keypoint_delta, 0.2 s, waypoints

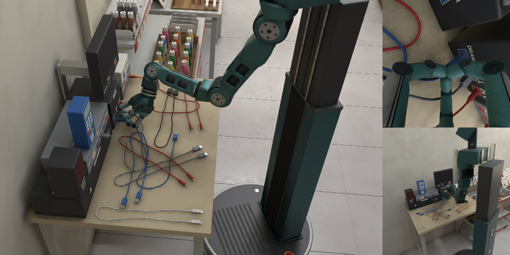R -245 1184 1281, -64 77 4, -38 -37 85, 1, tips 0 -6 139, 7 4 135, -10 6 138. Base. Camera 1220, 1 69 72, 100 -1 0

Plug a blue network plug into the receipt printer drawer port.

R506506497483484511488487504t500512491i492496493m514492489 B500500500
